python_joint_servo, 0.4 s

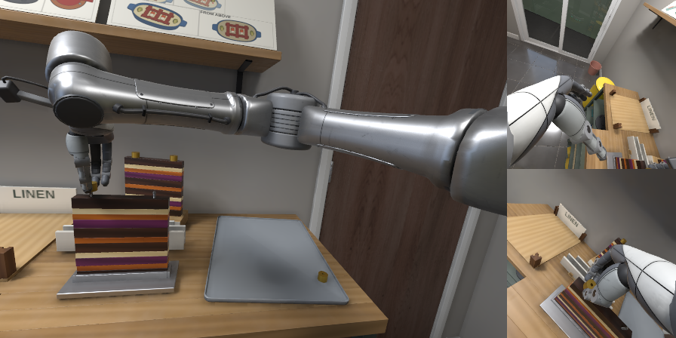R joints 88 32 -71 91 56 -95 94, 741 -24 228, 0 0 -100, 94 -34 0, 16, tips 16 34 134, 25 65 136, 6 68 135, -11 62 131. L joints 94 82 -60 125 -108 87 -22, 574 230 371, 64 -49 -59, -36 -87 33, 104, tips 9 10 133, 25 -112 135, 7 -113 135, -11 -113 131. Torso joints 716. Base. Camera 195 89 386, 66 -72 -21, -72 -69 9
right.servo_j([1.538, 0.567, -1.240, 1.591, 0.973, -1.659, 1.638])
right.gripper.move(0.016)
right.move_thumb(0.016, 0.034, 0.134)
right.move_index(0.025, 0.065, 0.136)
right.move_middle(0.006, 0.068, 0.135)
right.move_ring(-0.011, 0.062, 0.131)
left.servo_j([1.638, 1.439, -1.054, 2.179, -1.879, 1.526, -0.390])
left.gripper.move(0.104)
left.move_thumb(0.009, 0.010, 0.133)
left.move_index(0.025, -0.112, 0.135)
left.move_middle(0.007, -0.113, 0.135)
left.move_ring(-0.011, -0.113, 0.131)
torso.move(0.716)
base.move(0.000, 0.000, 0.000)

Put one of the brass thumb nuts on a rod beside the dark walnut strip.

right.servo_j([1.536, 0.567, -1.240, 1.588, 0.972, -1.656, 1.635])
right.gripper.move(0.001)
right.move_thumb(0.013, 0.045, 0.131)
right.move_index(0.024, 0.060, 0.134)
right.move_middle(0.007, 0.062, 0.133)
